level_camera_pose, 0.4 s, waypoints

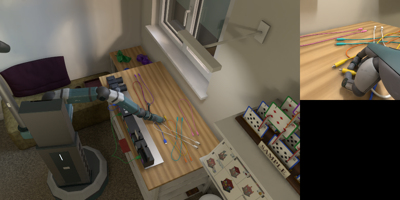R 154 1568 1177, 34 77 54, 84 0 -54, 0, tips 18 34 107, 19 54 109, 6 45 63. Base. Camera 2351, 3 75 66, 100 -4 0
R539892544534577554584500446000t500500500i500500500m500500500 B500500500

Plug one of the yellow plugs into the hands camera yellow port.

R521863536537577553583500444000t501512493i504484489
